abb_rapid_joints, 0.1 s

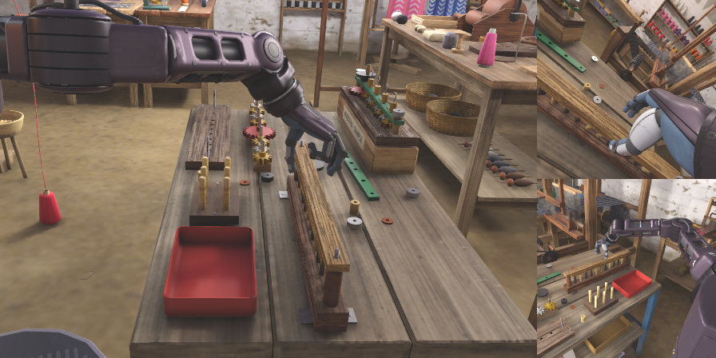R joints 106 61 -113 86 -111 57 -126, 585 -363 150, 0 0 -100, 94 -34 0, 50, tips 13 9 105, 20 73 106, 5 71 105, -8 34 55, -18 32 50. Torso joints 616. Base. Camera 218 -1013 482, 37 82 -43, 92 -39 5
MoveAbsJ [105.6,60.7,-112.6,86.5,-111.3,56.7,-125.7], vmax, fine, tool0;
g_MoveTo 50.0;
Set_thumb [13.1,9.4,104.6];
Set_index [19.5,72.9,105.7];
Set_middle [5.1,71.1,105.3];
Set_ring [-8.4,33.9,55.1];
Set_little [-18.0,32.4,49.9];
Set_torso [616.2];
Set_base [0.0,0.0,0.0];

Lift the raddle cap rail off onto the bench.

MoveAbsJ [106.8,59.2,-114.7,83.4,-109.4,55.0,-127.4], vmax, fine, tool0;
g_MoveTo 52.5;
Set_thumb [13.1,6.7,104.6];
Set_index [19.6,72.2,105.7];
Set_middle [5.1,71.7,105.3];
Set_ring [-7.6,33.9,55.5];
Set_little [-17.8,32.5,49.8];
Set_base [-0.1,0.1,0.0];
